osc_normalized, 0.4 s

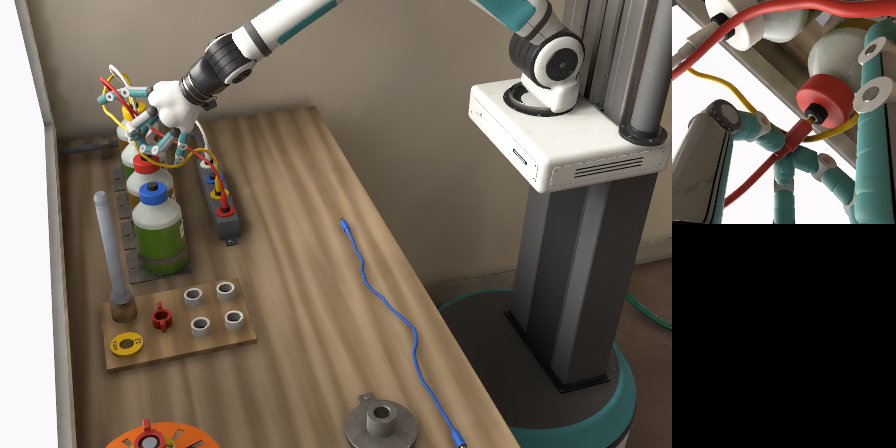R 866 -65 214, 70 -26 -66, 34 94 0, 6, tips 0 -13 132, 97 -32 142, 6 11 132, -5 6 129, -89 -29 145. Base. Camera 909 1335 998, -24 -77 -59, -95 30 0

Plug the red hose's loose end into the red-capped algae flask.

[0.004, 0.013, -0.027, -0.116, -0.033, 0.002, 1.00, 0.000, 0.041, -0.040, 0.000, 0.000, 0.000, -0.021, -0.037, -0.040, 0.019, -0.031, -0.033, 0.000, 0.000, 0.000, 0.000, 0.000, 0.000]
